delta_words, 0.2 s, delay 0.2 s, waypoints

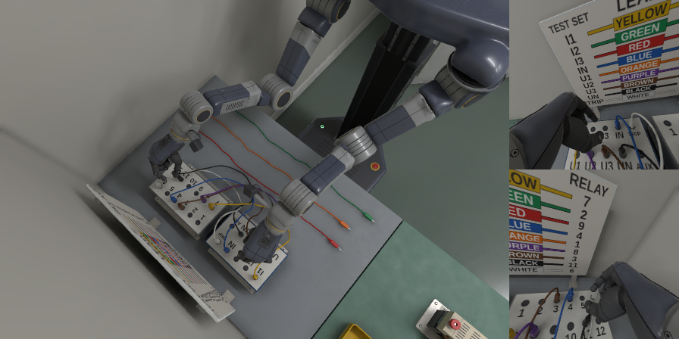R -296 911 310, -4 92 -39, -93 -17 -31, 9, tips 15 30 124, 15 63 125, 7 43 74, -10 40 66, -21 39 60. L -73 914 103, -39 92 3, 39 14 91, 9, tips 15 -30 124, 15 -64 125, 7 -44 74, -10 -40 66, -21 -39 60. Base. Camera 1082, -4 94 34, 100 5 0

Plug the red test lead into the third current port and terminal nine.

R right 5 up 20 away 47 tipaway 14 ccw 5 tipleft 7 open 1t500500500i500501500m500500500r500500500l500500499 L right 51 up 21 away 5 tipnear 8 cw 3 tipright 14 open 1t500500500i500500500m500500501l500500499
